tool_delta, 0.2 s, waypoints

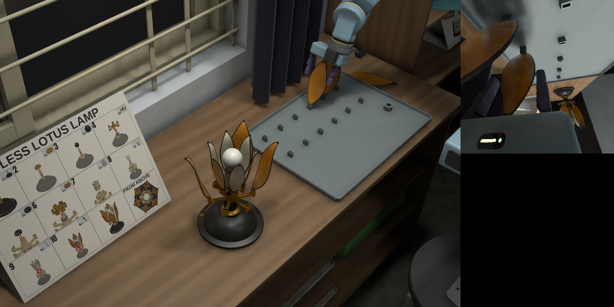R 296 1029 1437, -24 94 -26, 72 -1 -69, 66. Base. Camera 1139, 1 67 74, 100 -2 0

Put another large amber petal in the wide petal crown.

R500499501500500500460 B500499500
